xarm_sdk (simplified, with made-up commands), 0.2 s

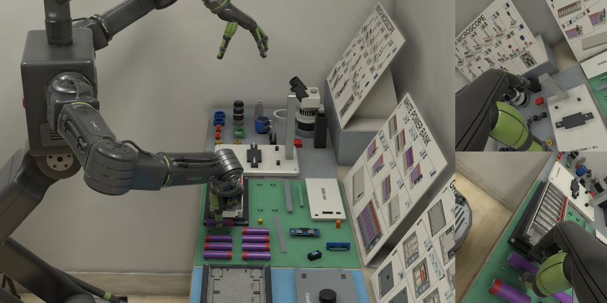R 372 -285 817, 0 0 -100, 19 98 0, 6, tips 15 30 124, 16 58 125, 7 44 66, -10 40 58, -21 40 53. L 490 67 1116, 0 0 -100, -100 0 0, 96, tips 15 12 123, 21 -106 124, 4 -106 125, -13 -107 122, -28 -104 102. Base. Camera 112 -1842 1743, 16 89 -43, 98 -17 1
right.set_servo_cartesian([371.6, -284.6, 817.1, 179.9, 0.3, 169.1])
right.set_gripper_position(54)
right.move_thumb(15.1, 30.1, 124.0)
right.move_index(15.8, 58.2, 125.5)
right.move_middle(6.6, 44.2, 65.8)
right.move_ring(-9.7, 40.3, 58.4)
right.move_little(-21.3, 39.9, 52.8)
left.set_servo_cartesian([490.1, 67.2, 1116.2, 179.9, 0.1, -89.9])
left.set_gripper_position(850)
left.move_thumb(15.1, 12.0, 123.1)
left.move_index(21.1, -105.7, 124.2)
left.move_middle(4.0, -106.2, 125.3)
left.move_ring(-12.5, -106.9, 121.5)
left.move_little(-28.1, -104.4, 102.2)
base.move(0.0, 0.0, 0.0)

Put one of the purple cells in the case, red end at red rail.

right.set_servo_cartesian([379.0, -255.8, 845.2, 177.1, 1.1, 169.1])
right.set_gripper_position(0)
right.move_thumb(16.1, 41.0, 120.9)
right.move_index(17.8, 47.0, 121.7)
right.move_middle(6.6, 44.2, 64.1)
right.move_ring(-9.8, 40.9, 57.1)
right.move_little(-21.2, 40.6, 51.2)
left.set_servo_cartesian([490.0, 67.5, 1116.2, 180.0, 0.1, -89.9])
base.move(0.0, 0.1, 0.0)
